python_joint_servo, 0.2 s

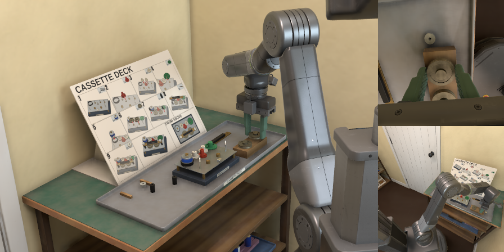R joints -13 35 75 0 71 -126, 589 56 848, 0 0 -100, -66 -75 0, 41. Torso joints 277. Base. Camera -882 353 1531, 91 -6 -40, -8 -100 -4
arm.servo_j([-0.227, 0.605, 1.304, 0.003, 1.233, -2.192])
arm.gripper.move(0.041)
torso.move(0.277)
base.move(0.000, 0.000, 0.000)

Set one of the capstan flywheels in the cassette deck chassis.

arm.servo_j([-0.229, 0.580, 1.273, 0.003, 1.287, -2.190])
arm.gripper.move(0.034)
